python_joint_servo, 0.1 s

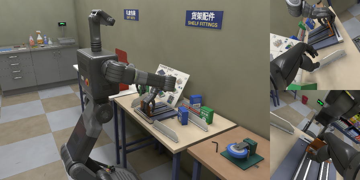R joints 72 11 -102 75 107 -90 -115, 345 -43 54, 3 -9 -100, -100 0 -3, 38, tips 15 20 124, 24 73 125, 6 74 125, -10 40 62, -22 40 57. L joints 56 61 -75 99 101 -46 -48, 424 216 99, 2 -6 -100, -31 95 -6, 22, tips 15 -28 124, 24 -65 125, 6 -65 125, -10 -40 66, -22 -39 60. Torso joints 376. Base. Camera -423 -1198 786, 45 81 -37, 87 -49 -2
right.servo_j([1.256, 0.198, -1.773, 1.311, 1.859, -1.579, -2.008])
right.gripper.move(0.038)
right.move_thumb(0.015, 0.020, 0.124)
right.move_index(0.024, 0.073, 0.125)
right.move_middle(0.006, 0.074, 0.125)
right.move_ring(-0.010, 0.040, 0.062)
right.move_little(-0.022, 0.040, 0.057)
left.servo_j([0.969, 1.057, -1.310, 1.734, 1.761, -0.802, -0.842])
left.gripper.move(0.022)
left.move_thumb(0.015, -0.028, 0.124)
left.move_index(0.024, -0.065, 0.125)
left.move_middle(0.006, -0.065, 0.125)
left.move_ring(-0.010, -0.040, 0.066)
left.move_little(-0.022, -0.039, 0.060)
torso.move(0.376)
base.move(0.000, 0.000, 0.000)

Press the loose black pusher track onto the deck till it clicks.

right.servo_j([1.290, 0.214, -1.755, 1.351, 1.889, -1.603, -1.984])
right.move_middle(0.006, 0.073, 0.125)
right.move_ring(-0.010, 0.040, 0.065)
right.move_little(-0.022, 0.040, 0.058)
left.gripper.move(0.023)
left.move_index(0.024, -0.066, 0.125)
left.move_middle(0.006, -0.066, 0.125)
left.move_ring(-0.010, -0.040, 0.065)
left.move_little(-0.021, -0.039, 0.059)
